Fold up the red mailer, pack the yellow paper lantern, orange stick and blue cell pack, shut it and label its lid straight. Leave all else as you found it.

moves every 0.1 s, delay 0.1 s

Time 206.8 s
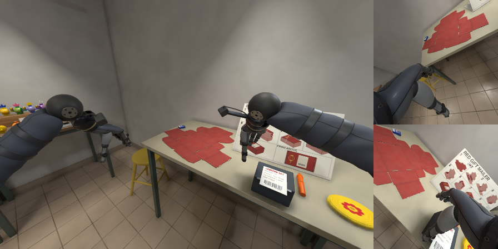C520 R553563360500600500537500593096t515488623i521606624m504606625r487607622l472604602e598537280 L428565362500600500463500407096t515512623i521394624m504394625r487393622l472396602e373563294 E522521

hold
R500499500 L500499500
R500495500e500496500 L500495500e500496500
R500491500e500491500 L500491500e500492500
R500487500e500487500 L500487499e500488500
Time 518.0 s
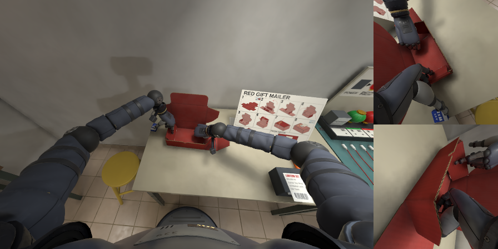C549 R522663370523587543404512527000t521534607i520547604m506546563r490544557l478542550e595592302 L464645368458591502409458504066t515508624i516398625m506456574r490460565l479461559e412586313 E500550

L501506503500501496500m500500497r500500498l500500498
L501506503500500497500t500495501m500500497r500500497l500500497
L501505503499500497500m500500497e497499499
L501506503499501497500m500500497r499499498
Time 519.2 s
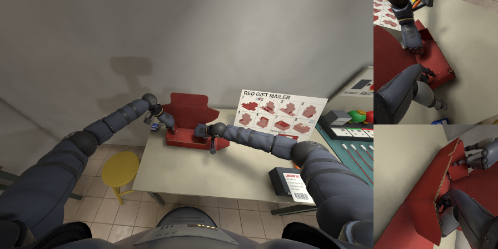C549 R522663370523587543405512527000t521534607i520547604m506546563r490544557l478542550e595592302 L466649368476597502403476508053t515499626i516405627m506456569r490459561l479460555e409589310 E500550

L503504503499501496500
L503504503499501495500
L502505502499501495500i500501500
L502505503499501495500t500498500i500502500m500500499r499500499l500500499
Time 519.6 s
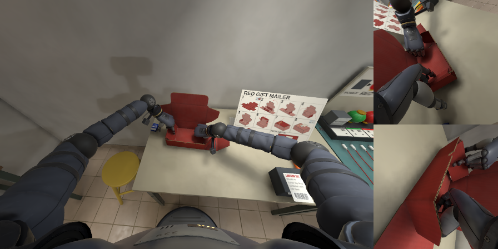C549 R522663370523587543405511527000t521534607i520547604m506546563r490544557l478542550e595592302 L467649369482598502402482509051t515497626i516407627m506456569r490459561l479460555e409591309 E500550

L502504503499500495500t500497500i500503500r499499498
L502504503499500495500t500496500i500504500m500500498l500500498
L502505502499501495500t500495500i500505500r500499498
L503505502499501495500t500496500i500504500m500499498r500499498l500499498
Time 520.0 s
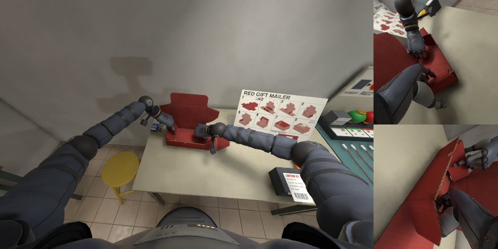C549 R522663370523587543405512527000t521534607i520547604m506546563r490545557l478542550e595592302 L468650369492600501401491510046t515494626i516411627m506456567r490458560l478460554e409592308 E500550

L503504503499501495500t500494500i500506500
L503504503499501495500t500497500i500503500m500499499r500499498
L503503502t500492499i500507499m500500499l500500499
L503503502t500496499i500503499m500500499r500500498l500500499
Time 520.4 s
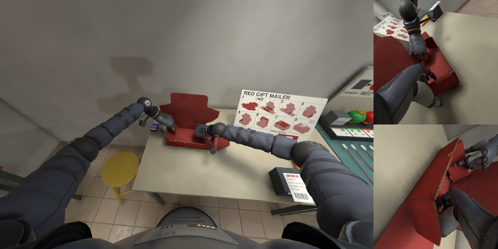C549 R522663370523587543405512527000t521534607i520547604m506546563r490544557l478542550e595592302 L470651368500600501401500512038t515489626i516417627m506455564r490457558l478459552e410594307 E500550

L503503503499501500500t500492499i500508499r500500499
L502503503499502500500t500498499i500503499
Lt501483496i501518496l501500500
Lt500489498i500512498m500500502r500500501l501500501
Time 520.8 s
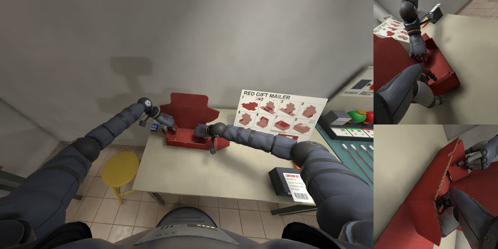C549 R522663370523587543405512527000t521534607i520547604m506546563r490544557l478542550e595592302 L471651368500600500401500514027t516481625i516423626m506455563r490457556l478459551e411594307 E500550

Lt500494499i500508499m500501503r500501502l501501502
Lt499499500i500505499m500501504r500501503l501501503
Lt500498500i501506499m500501504r500501503
hold
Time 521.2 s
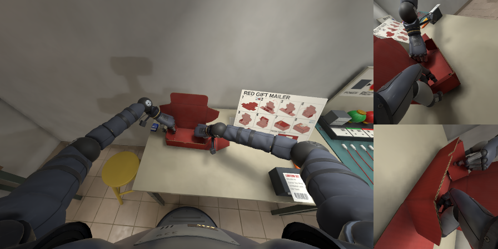C549 R522663370523587543404512527000t521534607i520547604m506546563r490545557l478542550e595592302 L471651368500600500401500514014t516472623i515430625m506456565r490458559l479459553e411594308 E500550

Lt500498500i501507499m500500503l500500501
L500503503t500498500r500500501
Li500507499
Li500507499
Lt500498500i500507499
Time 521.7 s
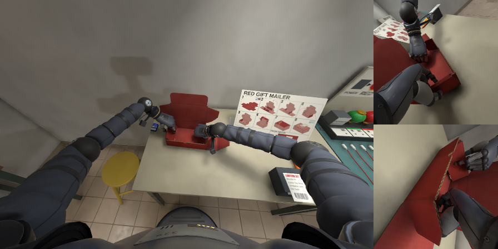C549 R522663370523587543405512527000t521534607i520547604m506546563r490545557l478542550e595592302 L471651368500600500401500514010t516469623i516431625m506457567r490459561l478460555e411594308 E500550

Li501508499
Lt500497499
Li501508498
hold
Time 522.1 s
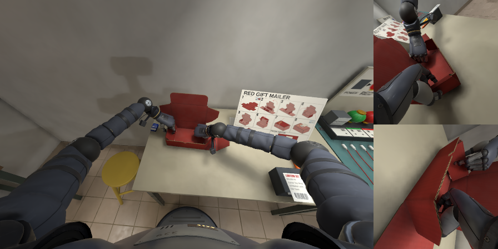C549 R522663370523587543405512527000t521534607i520547604m506546563r490545557l478542550e595592302 L471651368500600500401500514009t516468623i515432626m506457567r490459561l478460555e411594308 E500550

hold
hold
R502511502500500501500 L500503503m500500502l501500501
R500504503500500500500 L501503503m500500503r500501501
R500501504 Lt500496499i501508498
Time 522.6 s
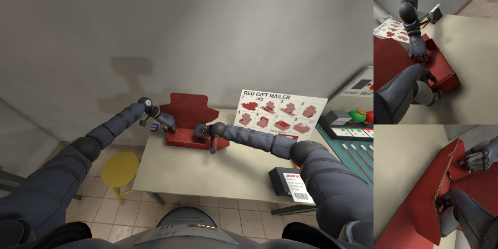C549 R521663370524587543405513527000t521534607i520547605m506546563r490544557l478542550e595592302 L471651368500600500401500514009t516469623i516433625m506457567r490459561l479460556e411594307 E500550

R500500504 L500502501t500494499
Lt500492498i501508498m500500502
Lt500491498i501510498
R500500500 Lt500491498i501511498m500500501
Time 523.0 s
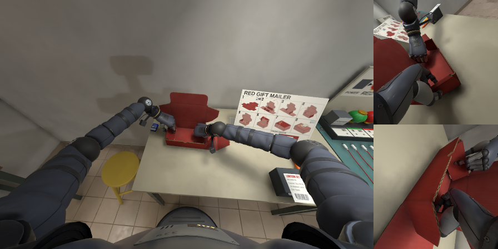C550 R521663370524587543405513527000t521534607i520547605m506546563r490544557l478542550e594591301 L471651368500600500401500514008t516469623i516434625m506457568r490459562l479460556e411594306 E500550

Lt500490497i501511497r500499499
Lt500488496i501513496l500500499
Lt501486496i502514496m500499500
Lt500485496i502514496
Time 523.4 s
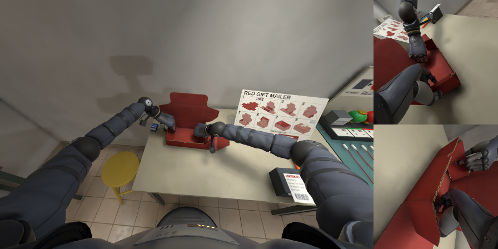C550 R521663370524587543405513527000t521534607i520547605m506546563r490544557l478542550e594592301 L471651368500600500401500514007t516468623i515436625m506457568r490459561l479460556e410594306 E500550

Lt501484495i503515495r500500499
Lt501483495i503516495l500500499
Lt501482494i503518494m500500499
hold
Lt501480493i502520493r500500499
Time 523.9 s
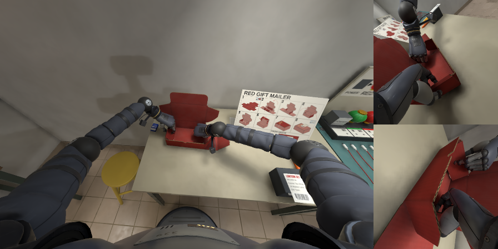C550 R521663370524587543405513527000t521534607i520547605m506546563r490544557l478542550e594592301 L471651368500600500401500514007t516467623i516436625m506455568r490459560l478460555e411594306 E500550

hold
Lt502478491i503521492l500500499
R501499500
R501498498 Lt502476490i504523491m500500499r499499499
Li504524490
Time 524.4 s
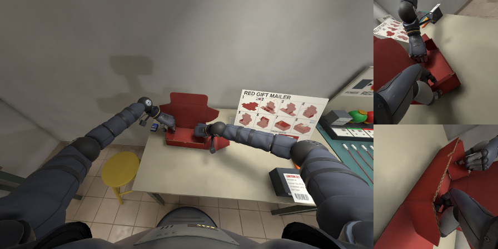C550 R521663370524587543405513527000t521534607i520547605m506546563r490544557l478542550e595591301 L471651368500600500401500514006t515467623i515436625m507456567r490459559l478460554e411594306 E500550

R500499499 Lt503475490i505525490m500500499r500499499l500499499
Lt503474489i505526489
Lt503473488i504527488m500500499r500500499
Li498528487
